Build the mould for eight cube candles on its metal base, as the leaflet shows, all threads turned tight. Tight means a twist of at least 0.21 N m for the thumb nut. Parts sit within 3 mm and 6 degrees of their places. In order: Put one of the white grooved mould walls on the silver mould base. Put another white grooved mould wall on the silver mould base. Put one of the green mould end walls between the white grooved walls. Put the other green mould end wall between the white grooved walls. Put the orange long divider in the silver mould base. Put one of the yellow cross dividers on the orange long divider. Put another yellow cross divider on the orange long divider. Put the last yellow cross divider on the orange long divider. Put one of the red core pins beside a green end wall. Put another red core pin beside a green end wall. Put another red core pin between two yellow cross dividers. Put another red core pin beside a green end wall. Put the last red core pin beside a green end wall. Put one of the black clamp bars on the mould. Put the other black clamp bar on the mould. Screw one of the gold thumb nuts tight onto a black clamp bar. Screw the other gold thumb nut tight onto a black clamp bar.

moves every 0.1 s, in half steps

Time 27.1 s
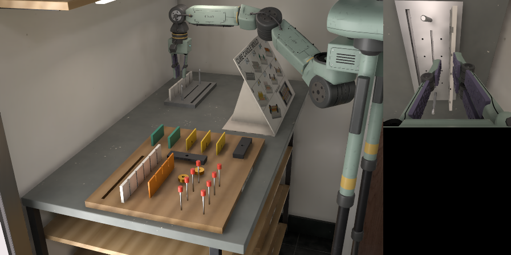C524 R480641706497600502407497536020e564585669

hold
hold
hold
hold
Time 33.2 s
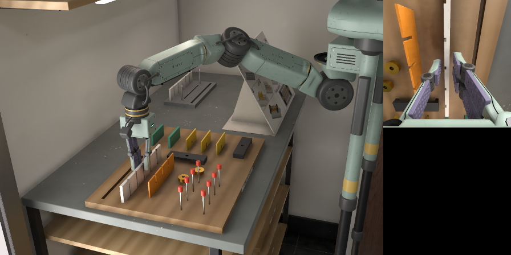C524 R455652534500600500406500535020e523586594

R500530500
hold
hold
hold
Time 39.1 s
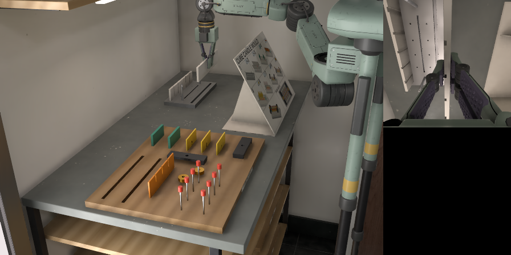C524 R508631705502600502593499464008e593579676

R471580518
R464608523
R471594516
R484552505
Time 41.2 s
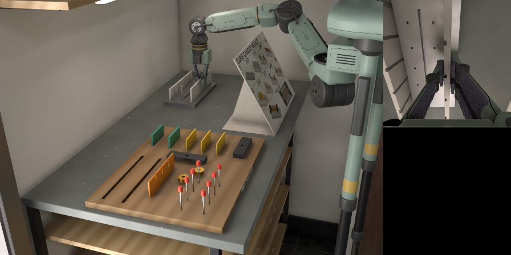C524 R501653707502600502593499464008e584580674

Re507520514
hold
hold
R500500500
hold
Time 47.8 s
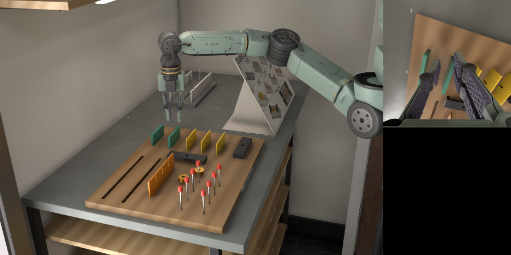C524 R474644603501600500599499489023e565591609

R431516480500544502500
R443512483500536502500
R461508490500526502500
R482504495
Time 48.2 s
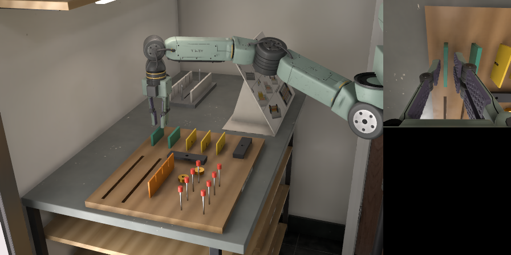C524 R463646599500600500594499466023e553595600

R494502498502504500500
hold
hold
hold
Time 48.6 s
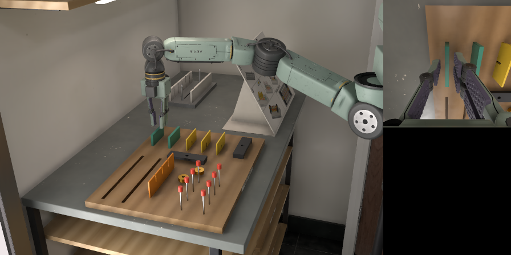C524 R463646599501600500594500465023e552595599

Re504484494
Re505468486
Re505464482
Re503466480
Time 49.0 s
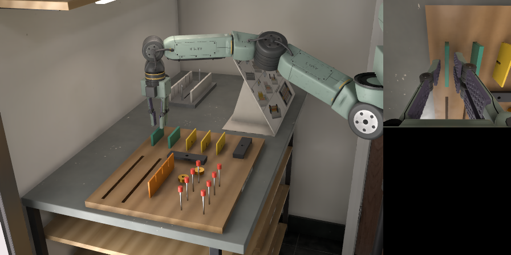C524 R463646599500600501594500465023e553590597

Re501468478
Re501468476
Re501470476
Re498472474
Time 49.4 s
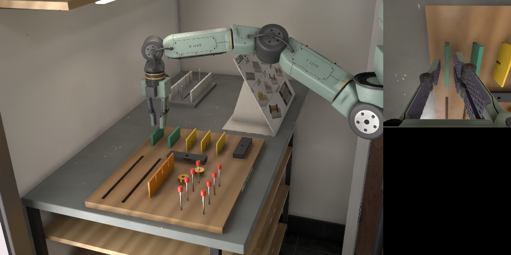C524 R463646599500600500594500465023e553583592

Re498478474
hold
hold
hold
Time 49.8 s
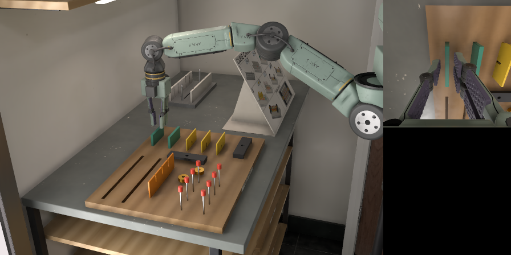C524 R463646599500600500594500465023e552580588

R502518500500500500492
R500534500e505516518
R500538502e503522524
R500530502500500502500e503520524
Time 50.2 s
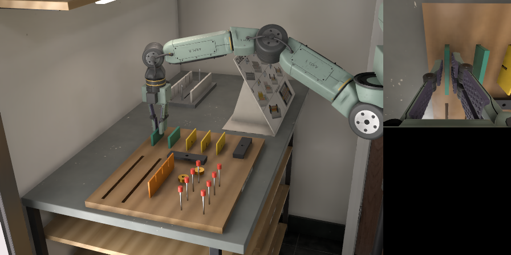C524 R463653599500600501594500465015e553583591

R500516498
hold
hold
R500500500500500500485
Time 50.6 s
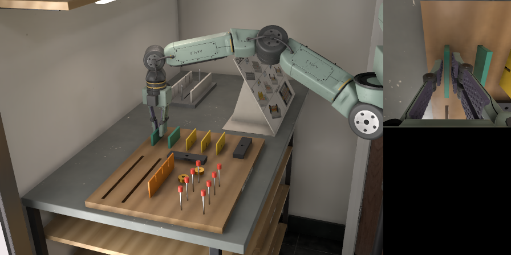C524 R463654599499600501594501465015e553584593

hold
hold
hold
hold
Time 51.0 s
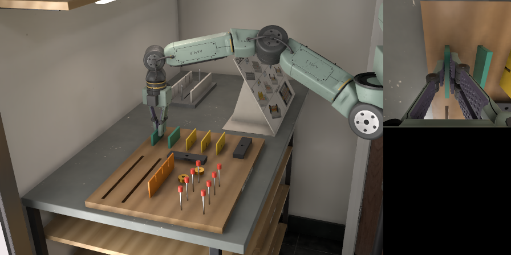C524 R463654599499600501594501465008e553584593

hold
hold
hold
R500482500
R500464504500504500500e502502506
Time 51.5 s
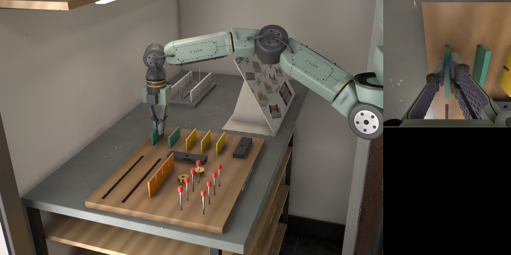C524 R463651599499600501594501465007e553584593

R505454518500522500500e507508516
R512456535498544500500e507512522
R517460551498562500500e512516525
R522462561500574498500e512520525
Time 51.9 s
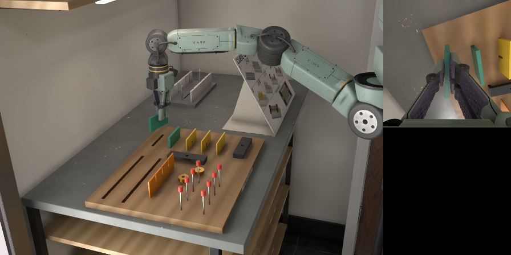C524 R466642608499600500575501434007e555586597

R522464565500578498500e507514516
R522464565500580500500
R520466561500576500500
R519468555500570498500
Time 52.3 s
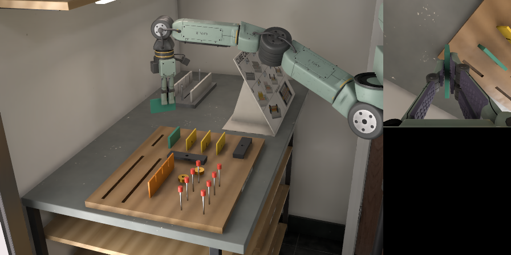C524 R470634622500600500526500403007e557587599

R515476541500552498500
R510484527500534500500
R503492514500518500500
hold
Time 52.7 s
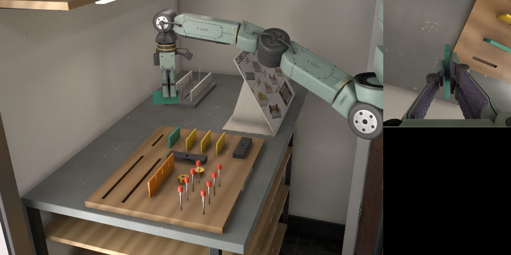C524 R472631627500600499503499400007e555588598

hold
hold
B501499499
B505496492
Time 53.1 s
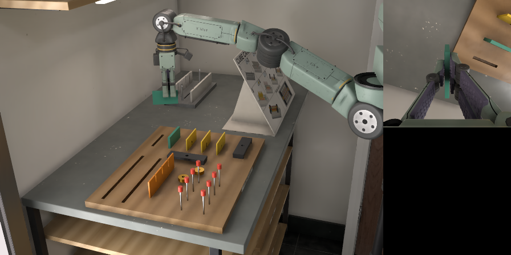C524 R472631628500600499503499400007e555588598

B512491478
B520484462
R500504504 B528478449
B533473439
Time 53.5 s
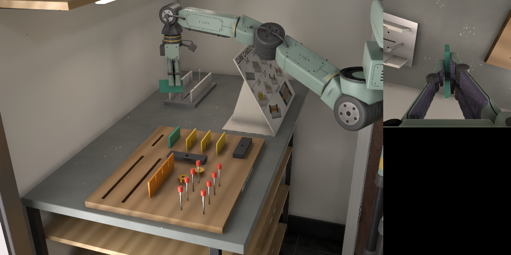C524 R476631655500600500493500400007e556588618

B535472435
B536470433
B534472437
B529476445
